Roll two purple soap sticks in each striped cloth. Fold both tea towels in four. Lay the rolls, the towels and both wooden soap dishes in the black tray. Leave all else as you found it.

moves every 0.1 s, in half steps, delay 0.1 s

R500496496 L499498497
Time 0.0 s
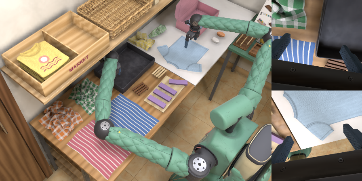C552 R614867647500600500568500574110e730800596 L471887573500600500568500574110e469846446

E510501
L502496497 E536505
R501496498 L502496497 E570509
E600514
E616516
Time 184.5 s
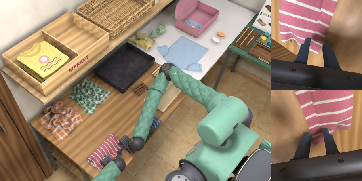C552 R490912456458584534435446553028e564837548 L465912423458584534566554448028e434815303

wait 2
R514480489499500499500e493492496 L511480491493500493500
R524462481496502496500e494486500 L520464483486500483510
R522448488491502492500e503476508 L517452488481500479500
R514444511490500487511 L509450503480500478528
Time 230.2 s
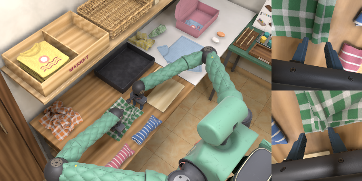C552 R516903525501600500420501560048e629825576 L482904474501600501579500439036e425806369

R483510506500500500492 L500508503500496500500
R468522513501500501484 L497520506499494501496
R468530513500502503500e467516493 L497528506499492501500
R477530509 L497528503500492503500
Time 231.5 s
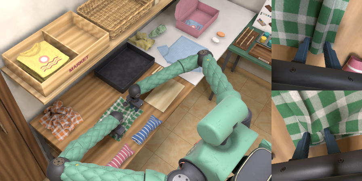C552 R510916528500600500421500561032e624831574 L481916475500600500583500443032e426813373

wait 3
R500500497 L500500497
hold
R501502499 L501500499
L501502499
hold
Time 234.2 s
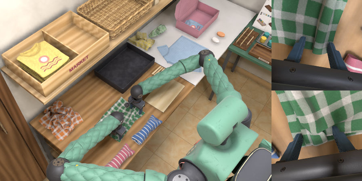C552 R513913525500600500421500561066e626831574 L482913474500600500583500444048e426812372

R503456497500512500500 L497456503500512500500
R503472494500522500500 L492472509500522500500
R501480493501528499500 L485480516500532500505e502486516
R503484489501532499500e487500499 L479484521500536500500e502486518
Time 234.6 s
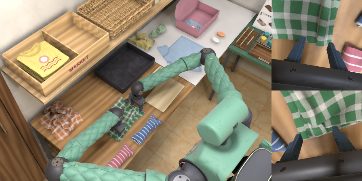C552 R514905525500600500428500569066e628828575 L481905476500600500576500435048e426808371

R503484486500534500500e490500499 L475484526500536500500
R504484482500534500500 L475486529500536500500
R505488480500534500496 L474488533500536500500
R504488479500534500500 L471488536500536500500
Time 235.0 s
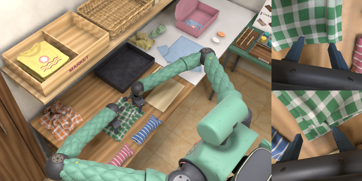C552 R514903522500600500446500584066e627827575 L476903482500600500556500417053e426804373

R504490479500534500500 L469490537500536500505
R501494476500534500500 L469492537501536501500
R500496477500532500500 L474494536501536501500e506502531
R500496477500532500500 L476494533501536499500e506504531
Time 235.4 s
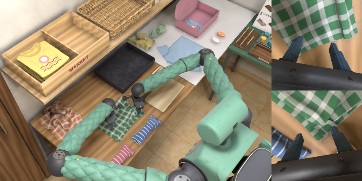C552 R515902518500600500468500595062e626829575 L470902489500600500533500406058e427804378

R497494477500534500500 L479494533500536500500e507506532
R494496477500536500500e476510496 L485496533501536501500e506508537
R491500475500536500500 L491500535501536501503e509514539
R487494476500536500500 L493494541500536500500
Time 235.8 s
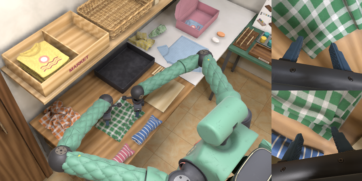C552 R514902514501600500493500600062e623831574 L466902497500600500507500400058e428803383

R487498470500536500500 L499500544500536500500
R485502469500536500500 L503504545500536500500
R483500469500534500500 L505498547501536501500e515512554
R483500469500536500500 L508498549501536501500e516510555
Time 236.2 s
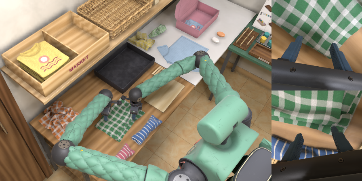C552 R511902508501600500518500598062e618832573 L465902506500600499482499402061e430805391

R480500466500536500500 L513498549501536499500e519512558
R478498468500536500500 L515500545500536500500
R477500469500536500500 L515502542501536501500
R478506471501536501500 L517506539501536501500
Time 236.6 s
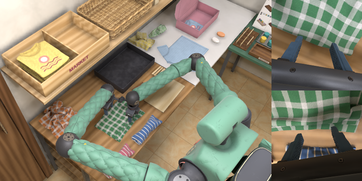C552 R506902502501600500543500590062e612836571 L468902516500600500457500410061e433805400

R481510473500534500500 L517508534501534499500
R488506483500522500500 L513504518500522500500
L506500506
hold
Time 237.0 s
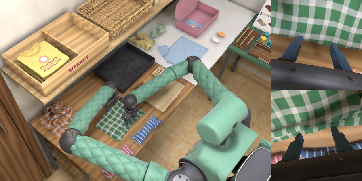C552 R503904498501600500560500580062e607840568 L470904522500600499440500420061e436807407

hold
R497514500501496501500 L498514493501496499500
R492532503501492501500 L497532489503492500500e501526501
R493540502 L497542489e504526507
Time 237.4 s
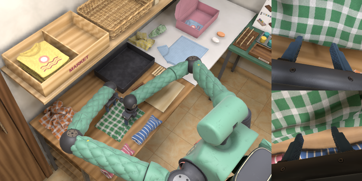C552 R503906499500600500558500581062e607840568 L470906522501600500442500419061e436808407

R496534499500496500500 L498534493500496500500e506528511
R500530497e496516496 L501530496e507530513
R501526499 L500526497
R501510499500500500497 L500512500
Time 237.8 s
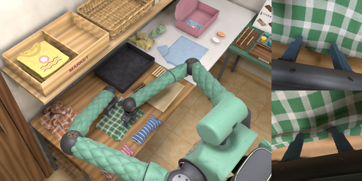C552 R502914499500600500556500583062e606844567 L470914521500600500444500417061e436812407

R503504497500500500500
hold
R500498497 L500496497501500501497
hold
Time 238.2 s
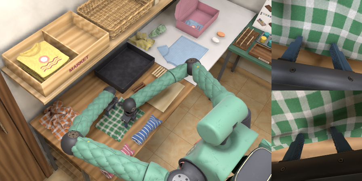C552 R502915499500600500556500583059e606844567 L470915521500600500444500417061e436813408

hold
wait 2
R501500499 L501500499
R500502497 L501502499
R500504497 L501504499500500500503
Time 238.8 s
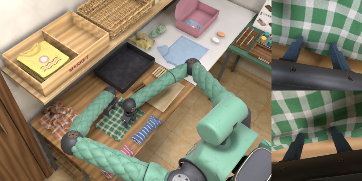C552 R502915499500600500556500583059e606844567 L470916521500600501444500417058e436813408

R500504497 L501504499
R501506499 L501504499
R501504499500500500494 L500504497500500500495
R501506499 L500504497
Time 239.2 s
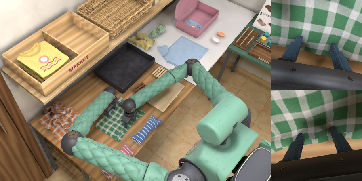C552 R502916499500600500556500583059e606845567 L470917521500600500444500417061e436814408

hold
R501504499
R501504499500500500492 L501504499500500500492
hold
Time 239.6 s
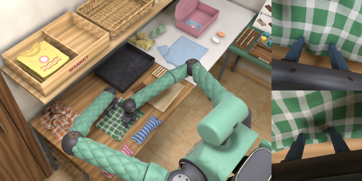C552 R502916499500600500556500583046e606845567 L470917521500600500444500417046e436814408

R500504497500500500493 L503504497501500499493
hold
R501504499500500500493 L501504496500500500493
hold
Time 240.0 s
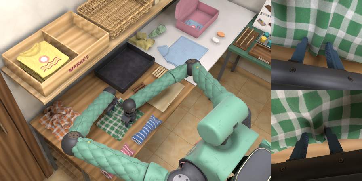C552 R502916499500600500556500583032e606845567 L470917521500600501444501417033e436814408

R503504497500500500493 L501502499500500500493
hold
R501504499500500500493 L503504497500500500493
hold
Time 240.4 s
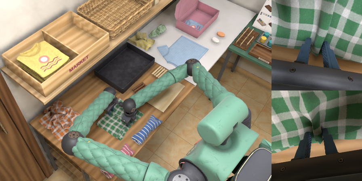C552 R502916499500600500556500583019e606845567 L470917521500600500444500417019e436814408

R501504499500500500493 L501502496500500500493
hold
R501502496500500500493 L501504499501500499494
hold
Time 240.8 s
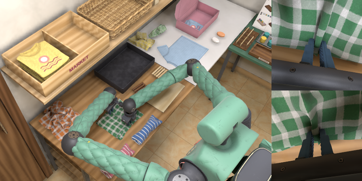C552 R502916499500600500556500583013e607845567 L470917521500600500444500417012e436814408

R500504497501500501493 L503502497500500500494
R501504499500500500493 L503502497500500500494
R501504499500500500494 L501504499500500500495
hold
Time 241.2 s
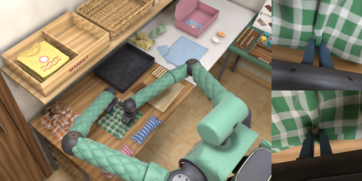C552 R502916499500600500556500583013e607845567 L470917521500600500444500417011e436814408

hold
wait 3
R501484499 L501482496
R501464499 L501462496500502500500
R503448497 L501446499
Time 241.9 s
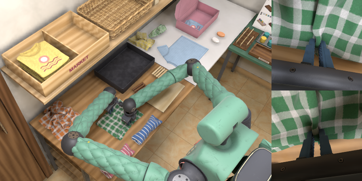C552 R502915499500600500556500583013e607845567 L470915521500600500444500417011e436814408

R501442496 L501440496
R503440497501500499500e493488502 L501438496e499476501
R503438497e490472504 L503434497500498500500e500472503
R504436499500498500500e493464507 L503436497500496500500e501476504
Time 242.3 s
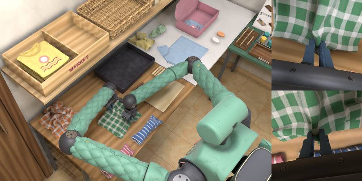C552 R502903499500600500556500583013e607841568 L470903521500600500443500418011e435808406

R503434503500496500500e496476504 L501436499500496500500e501478501
R506440503500494500500e500476506 L503440497500494500500e501480501
R510446504500492500500e502472507 L504444496500492500500e499482501
R516450510500482500500 L504450490500482500500e500482497
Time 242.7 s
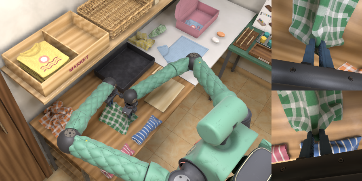C552 R503891500500600500553500585013e607834570 L470891521500600500447500415011e435801404

R523458514500474500500 L507458484500474500500
R529464519500470500500 L510462481500470500500
R531470522501468499500 L512470479500468500500
R530480524501468499500 L515480479500468500500
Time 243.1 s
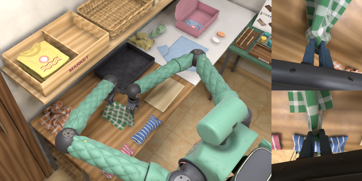C552 R508883503499600500537500593013e612828572 L472883518500600501462500407011e434795401

R530484524500468500500 L518484481500468500500
R531490522499468499500 L521488481500470500500
R531490522500468500500 L522490480500468500500e500498500
R530492521501470499500 L524492478500468500500e500498500
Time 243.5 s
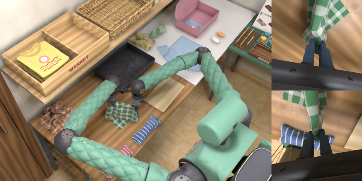C552 R514881509500600500515500599012e620825574 L475880514500600500484500401011e433794399

R529494519501470499500 L527494478499470499500e501500504
R527496521500468500500 L528498477499470499500
R526498522500468500500 L528498477500468500500
R524498521500470500500 L531496477500468500500
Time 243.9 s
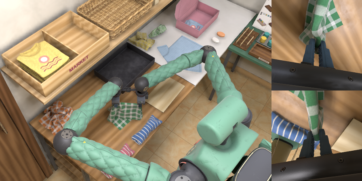C552 R519880513500600500493500600012e628823576 L481880510500600500507500400011e433792398

R524498518500470500500 L532496478500470500500
R524496518500470500500e524492501 L532498478500470500500
R521496518500468500500e521490501 L534498477500468500500
R519496518500468500500 L534496477500468500500
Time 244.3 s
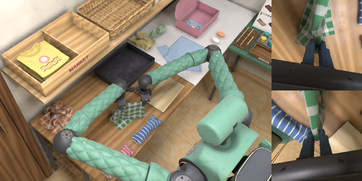C552 R524880518500600500471500596012e635822576 L487880506499600500529500404011e433791397

R517498517500468500495 L536498477500468500500
R517500517501470499495 L535500478500470500500e502502507
R514500517501470499495 L536500477501470499500e503504508
R512500517500468500500 L535500478500468500500e502502507
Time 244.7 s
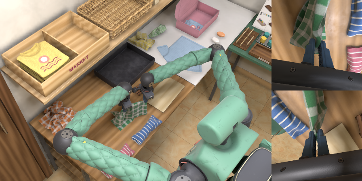C552 R528880522500600500450500587006e641820577 L494880502499600500549500413010e433790397

R509502514500470500500 L534502480500470500500e503508511
R506502511500472500500 L528502483500472500500e503508511
R502500507500476500490 L524500484499476499500e503508511
R500500506500478500500 L520500486499478499500
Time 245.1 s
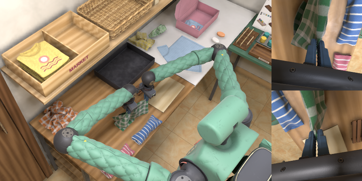C552 R529881525500600500434500575005e644820577 L501881499499600500566501425003e433790398

R500500506501480501500 L518500487500482500500
R499500504501482501500 L517502488500482500500
R499498501500484500500 L514500489500484500500
R499498501500488500500 L508498491501488499500
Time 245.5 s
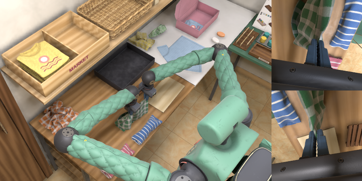C552 R529882527499600500424500565005e645820577 L504882497500600499576500435003e434790399

hold
R500498497
hold
hold
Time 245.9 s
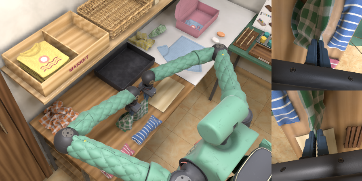C552 R529882527499600500422500562005e645820577 L505882497500600500578500438003e433790399

hold
hold
R499496496
hold
